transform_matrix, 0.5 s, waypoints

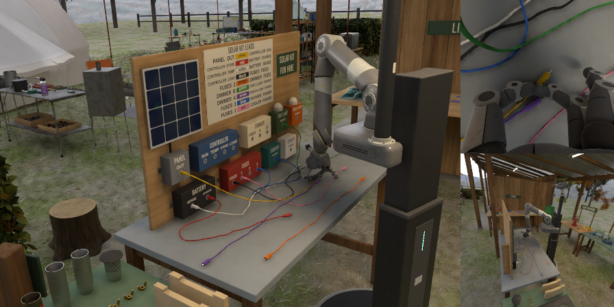R 470 -73 11, 38 -23 -90, -26 -96 14, 0, tips 0 -15 158, 30 96 176, 0 2 156, -30 106 171. Base. Camera -923 1365 851, 78 -53 -33, -57 -82 -4
matrix: 0.891 -0.255 0.376 0.470 -0.178 -0.957 -0.228 -0.073 0.418 0.136 -0.898 0.011; gripper: 0.000; thumb: 0.000 -0.015 0.158; index: 0.030 0.096 0.176; middle: 0.000 0.002 0.156; ring: -0.030 0.106 0.171
base: 0.000 0.000 0.000

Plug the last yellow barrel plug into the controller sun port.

matrix: 0.886 -0.258 0.386 0.472 -0.191 -0.960 -0.203 -0.073 0.424 0.106 -0.900 0.007; gripper: 0.045; thumb: 0.000 -0.034 0.160; index: 0.030 0.125 0.157; middle: 0.000 0.033 0.161; ring: -0.030 0.126 0.156
